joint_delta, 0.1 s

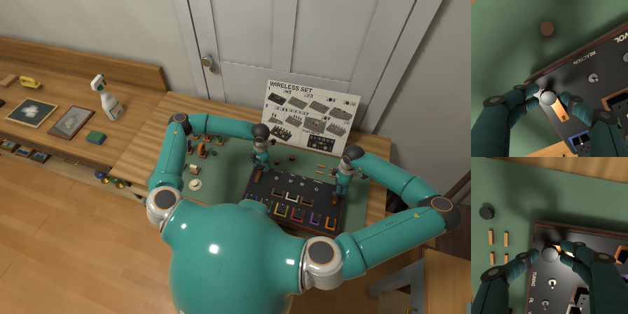R joints 92 76 -89 110 -87 72 41, 438 -273 99, -1 0 -100, -98 -21 1, 31, tips 0 -25 145, 12 24 146, -12 24 146. L joints 94 44 -81 102 -91 81 -44, 436 60 103, 0 -1 -100, -52 -85 1, 31, tips 0 25 145, 12 -23 146, -12 -23 146. Torso joints 471. Base. Camera -171 -143 1118, 50 27 -82, 36 -93 -8

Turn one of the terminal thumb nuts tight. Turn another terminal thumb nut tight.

R493498507499496504230499t500500500i500500500m500500500 L496501503501498502764501t500500500i500500500m500500500 B500500500
